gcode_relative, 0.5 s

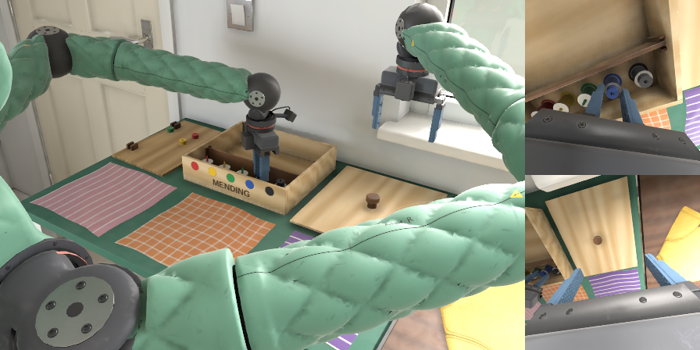R 828 -320 233, 0 0 -100, 0 -100 0, 110. L 765 -7 60, 0 0 -100, -58 -82 0, 29. Base. Camera -142 -595 671, 73 47 -50, 54 -84 0

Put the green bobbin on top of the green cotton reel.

T2 G91 G1 X-0.1 Y-0.2 Z7.1 A0.0 B0.0 C0.0 S29.6
